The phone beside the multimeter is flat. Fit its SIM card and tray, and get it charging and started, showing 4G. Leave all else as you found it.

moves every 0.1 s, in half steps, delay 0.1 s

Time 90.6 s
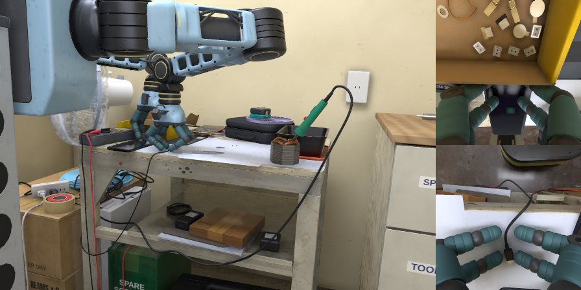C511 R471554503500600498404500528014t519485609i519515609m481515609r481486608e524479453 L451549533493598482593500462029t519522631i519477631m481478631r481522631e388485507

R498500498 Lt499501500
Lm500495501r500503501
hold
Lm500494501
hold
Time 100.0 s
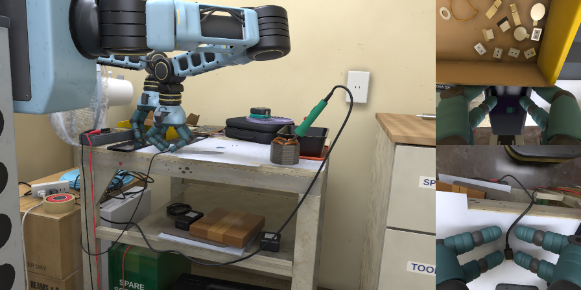C511 R471554502499600505402498521014t519485609i519515609m481514609r481486609e525479450 L451548533493598482593500462033t519526631i519476631m481476631r481525631e388485507

Rt500505500i500495500m500496500r500505500 Lm500496501r500502501
hold
Rm500496500r500505500 Lt500498500m500497501r500502501
Rt500505500i500495500m500496500r500505500
Rt500505500i500495500m500496500r500505500 Lt500498500r500501501
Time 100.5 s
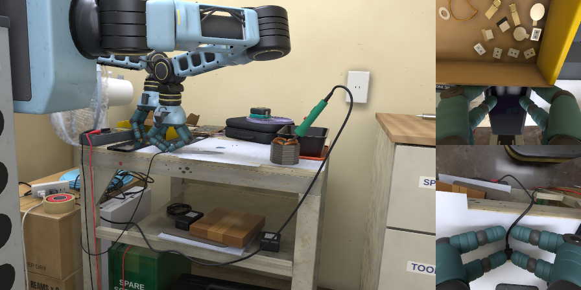C511 R471554502499600505402498521004t519490609i519510609m481510609r481491609e525479450 L451548533493598482593500462031t519525631i519477631m481475631r481524631e388485507

Rm500498501r500501500 Lt500498500i500499501m500498501
Rt500505500i500495500m500501500r500500499 Lt500498500
Rt500505500i500495500 Lt500498500
Rt500505500i500495500r500500499 Lm500499501
Rt500505499i500494499 Lr500500501
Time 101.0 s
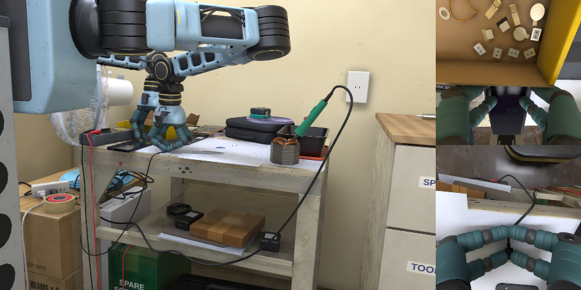C511 R471554502499600505402498521000t519495610i519507610m481510609r481492609e525479450 L451548533493598482593500462030t519523631i519477631m481475631r481524631e388485507

Rt500503499i500496499m500499500
Rt500504496i500496496m500496498r500503498 Lm500499501
Rt500505495i500493494m500494496r500506496 Lr500499501
Rt500506494i500491493m500493495r500507495 Lt500501500m500500501
Rm500495497r500505497
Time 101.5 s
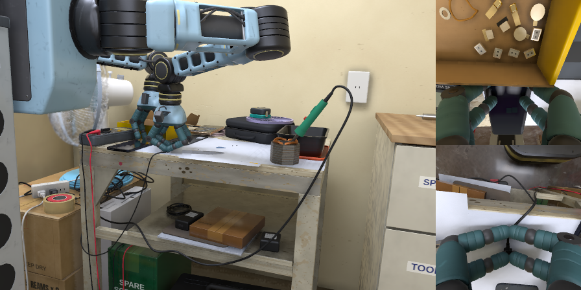C511 R471554502499600505402498521000t519496610i519507610m481508608r481494607e525479450 L451548533493598482593500462029t519522631i519477631m481476631r481524632e388485507

hold
Lr500498500
hold
Lm500501500r500497500
Rt500504497i500493495m500497498r500502499 L498504498
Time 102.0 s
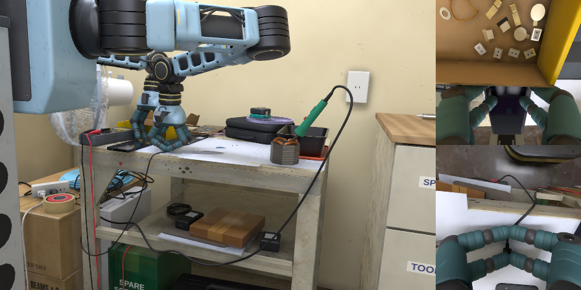C511 R471554502499600505402498521000t519496610i519506610m481507608r481495607e525479450 L451548533493598482593500462030t519523631i519477631m481476632r481525632e388485507

Rt500497498i500500497m500502499r500497500 L498492498
R500498500t500490499i500507499m500507501r500491502 L495480495502500500500r500497500
R500496498t500489500i500510500m500509502r500489502 L494468489506498497500r500498499
R498494498r500490502 L493464483510496496500r500500499
R498492498 L491464479513494494500
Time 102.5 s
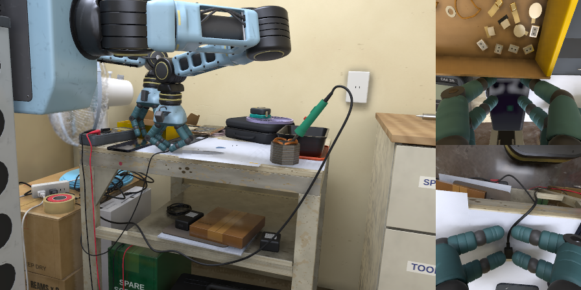C511 R471554502499600505402498521010t519486609i519513609m481513609r481487609e525479449 L451545532493598484593500463030t519523631i519477631m481477632r481522631e386483509

R498488498t500498500m500502500r500498500 L490468475513492494500r500502500
R498480498 L490470475513492494500r500501500
R497474492502502498500 L491476479510494496500
R494472485504504497500
R493472479506504497500
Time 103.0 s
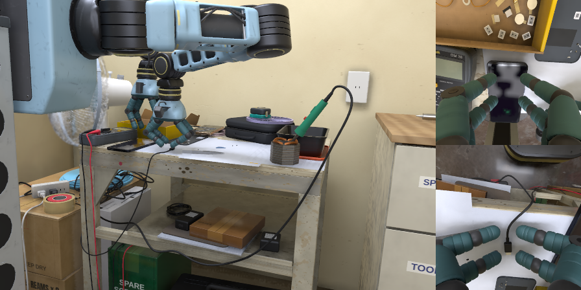C511 R471550502500600506402499521017t519483609i519516610m481516609r481483609e526478449 L450539528498600493594500467030t519523631i519477631m481477632r481523631e377478514

R492476477506504497500
R493482481504504497500
R494490487
hold
hold
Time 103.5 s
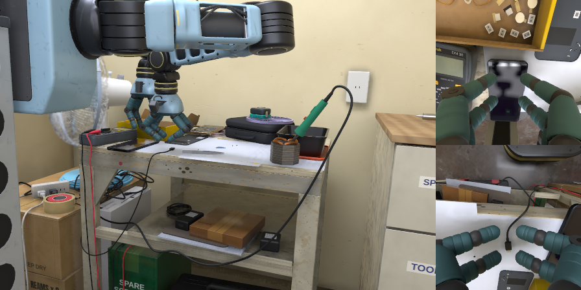C511 R470546498502600509403499524017t519483609i519516610m481516609r481483609e527477446 L450539527498600493595500467030t519523631i519477631m481477632r481523631e376477514

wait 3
R498498498
hold
hold
R498498498 B499496498
B498485494
B497473489
B497468488
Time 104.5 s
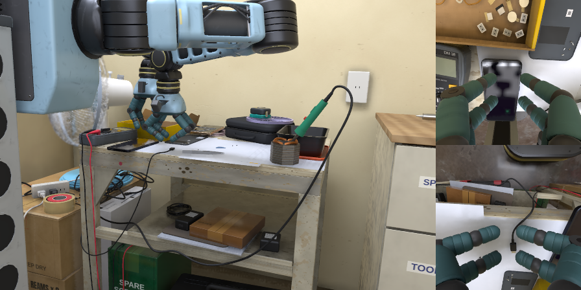C511 R474546496502600508403500525017t519483609i519516610m481516609r481483609e529477444 L454539526498600493594499466030t519523631i519477631m481477632r481523631e379477513

B497475490
hold
hold
L490498502
hold
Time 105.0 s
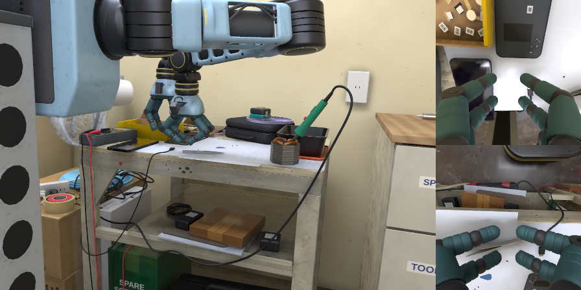C511 R483546491502600508404500527017t519483609i519516610m481516609r481483609e539477437 L464539521498600493593500464031t519523631i519477631m481477632r481523631e391477511

hold
hold
hold
hold
hold
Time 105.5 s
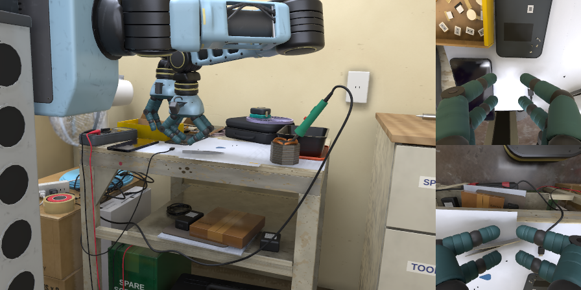C511 R484546491502600509404499528017t519483609i519516610m481516609r481483609e539477437 L465539521497600493593500464031t519523631i519477631m481477632r481523631e391477510

hold
R485502492502500500500e499510504 L505504493502496500500t500494499i500506499m500506499r500495500
R471506484504502497500 L514508488504492497500
R460508478506502497500 L520512483506488497500t500495500i500506500m500506500
R454508477508502497500 L523512482508486497500t500496500i500505500m500505500r500495500
R450512480508502497500 L523514480508486499500t500496500i500504500m500505500r500495500
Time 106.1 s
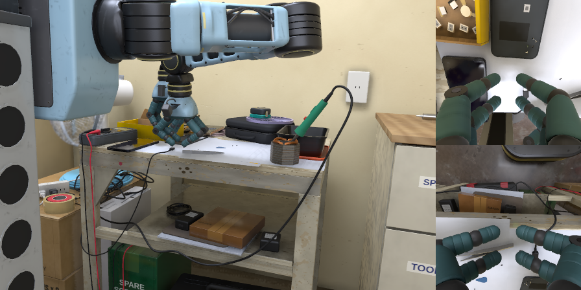C511 R479547489503599511404500528017t519483609i519516610m481516609r481483609e538478439 L467540519498600495595500469019t519518631i519482631m481482631r481518631e392479510

R449512484508502497500 L523514480508486497500t500495500i500505500m500505500
R448514490508502499500 L521518480506488497500t500496500i500505500m500505500r500495500
R446512494508502499500 L520520483506492497500t500496500i500505500m500505500r500495500
R451512498506502499500 L516522485t500496500i500505500m500505500r500495500
R457510499506502499500 L514522488502498500500t500496500i500505500m500505500r500495500
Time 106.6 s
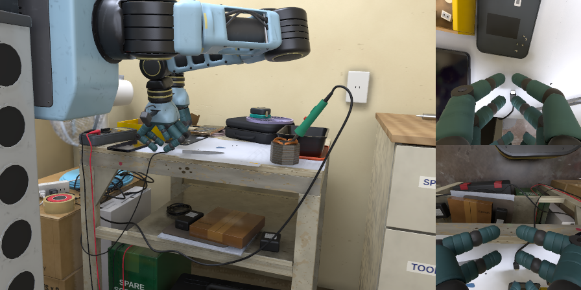C511 R468550486505599516405500530017t519483609i519516610m481516609r481483609e535479447 L472544516500600500597500477007t519511631i519489631m481489631r481511631e396480508

R471508499 Lt500496500i500505500m500505500r500495500
R484504499 Lt500495500i500505500m500505500r500495500
Lt500499500i500501500m500501500r500499500
Lt500492496i500512494m500513493r500488494
Lt500488494i500518490m500519490r500482490
Lt500487493i500521488m500521488r500479488
L498502498498500500500t500494497i500511495m500511495r500489495
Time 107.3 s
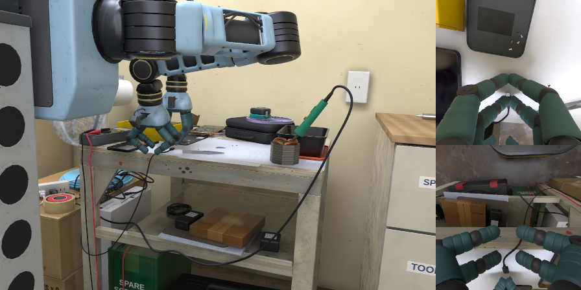C511 R464551486506598518405500531017t519483609i519516610m481516609r481483609e531481453 L474547515500600500597500478000t519505630i519494630m481495631r481506631e398481506

L498506500494500501500t500499499i500504498m500504498r500496498
L498510500492500501500
L498510500t500499499i500503498m500504498r500496498
L496508501m500504498r500496498
L498506498
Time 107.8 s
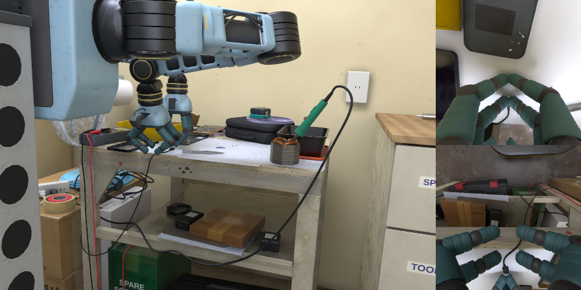C511 R464551486506598518405500531017t519483609i519516610m481516609r481483609e531481453 L474548515499600496597500478000t519507630i519494630m481494631r481507631e399483506

hold
L498502498
hold
Lr500496498
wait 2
L498502498
L497502494m500503499
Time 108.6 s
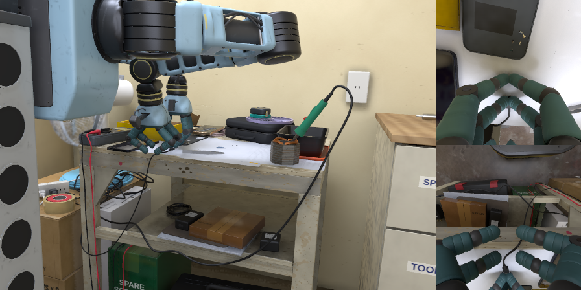C511 R464551486506598518405500531017t519483609i519516610m481516609r481483609e531481453 L474549515499600496597500478000t519507630i519494630m481495631r481507630e399483506

L494502491r500497499
L494502485500502500500
L491502481500504500500
L490502477
L490502475500504500500i500503499m500502499
